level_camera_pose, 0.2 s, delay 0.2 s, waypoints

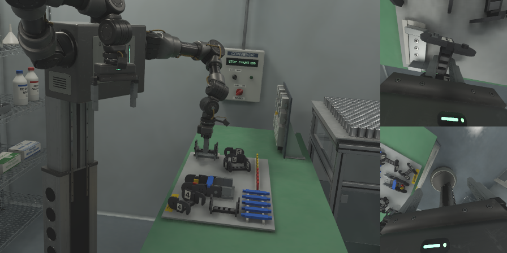R -204 278 1242, 1 100 0, -81 0 -58, 110. L 110 616 1910, 0 100 1, -14 1 -99, 27. Base. Camera 687, 2 26 97, 100 -6 0
R449570560501600500419500442110 L528654727500600501486501401027 B500500500

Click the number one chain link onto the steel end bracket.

R449570561 L528660727500600500486500401000
